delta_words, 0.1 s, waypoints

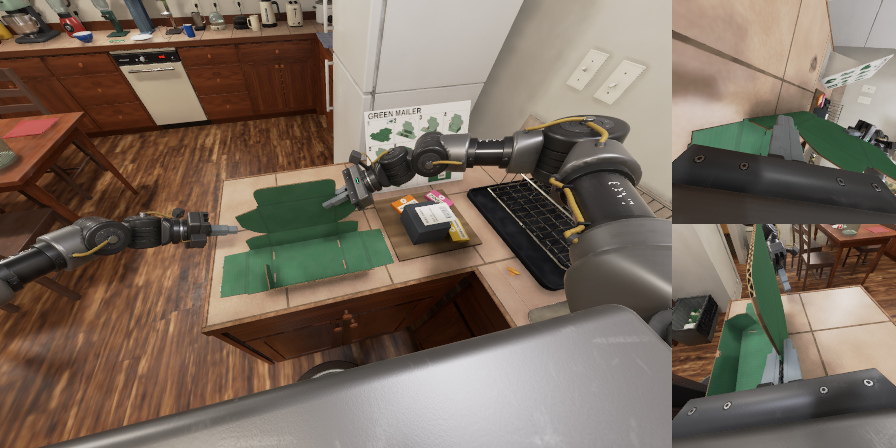R -24 456 430, -85 52 -11, -21 -15 97, 2. L -315 553 407, 77 51 40, 50 -86 13, 0. Head -12 52. Camera 645, 0 79 61, 100 0 0

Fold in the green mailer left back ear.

R down 1 tipright 1 close 2 L right 32 down 36 away 8 tipaway 17 cw 9 tipleft 7 E501499
